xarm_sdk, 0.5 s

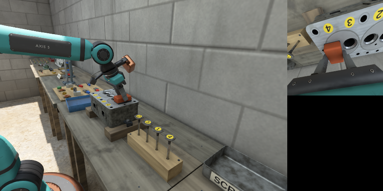R 499 -117 967, 40 -4 -92, 9 100 -1, 45. Camera 114 -705 1233, 62 70 -35, 76 -66 3
arm.set_servo_cartesian([498.7, -117.5, 967.1, -179.3, 23.4, 175.2])
arm.set_gripper_position(349)

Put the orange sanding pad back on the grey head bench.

arm.set_servo_cartesian([507.0, -19.6, 964.3, -179.6, 23.2, 175.4])
arm.set_gripper_position(274)
